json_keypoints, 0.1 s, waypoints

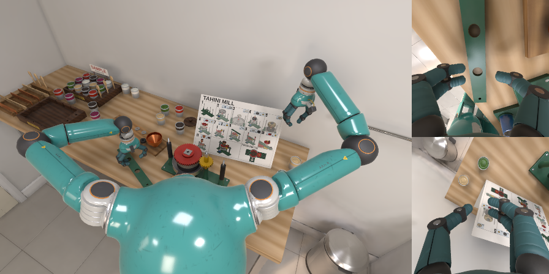R 399 -450 312, 0 0 -100, -15 99 0, 27, tips 0 -23 146, 12 21 146, -12 22 147. L 404 256 59, 0 0 -100, 51 -86 0, 48, tips 0 33 130, 12 -32 131, -12 -32 131. Base. Camera -296 -36 926, 70 -5 -71, -4 -100 3
{"right": {"points": [399.1, -449.5, 432.3, 403.0, -473.3, 312.4, 395.9, -426.7, 312.2], "thumb": [0.0, -22.8, 145.6], "index": [11.5, 21.1, 146.2], "middle": [-11.5, 21.8, 146.7]}, "left": {"points": [403.9, 256.5, 178.8, 421.7, 227.0, 58.9, 386.8, 285.5, 58.7], "thumb": [0.0, 33.4, 129.8], "index": [11.5, -31.6, 130.9], "middle": [-11.5, -32.2, 130.6]}, "base": [0.0, 0.0, 0.000]}

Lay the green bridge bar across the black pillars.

{"right": {"points": [398.0, -448.6, 432.2, 402.8, -472.8, 312.4, 395.5, -426.1, 312.0], "thumb": [0.0, -23.2, 145.5], "index": [11.5, 21.3, 146.2], "middle": [-11.5, 21.7, 146.7]}, "left": {"points": [404.7, 265.0, 167.6, 425.1, 237.5, 47.7, 386.0, 293.1, 47.6], "thumb": [0.0, 33.4, 129.7], "index": [11.5, -31.8, 130.8], "middle": [-11.5, -32.3, 130.5]}, "base": [0.5, 0.1, 0.000]}
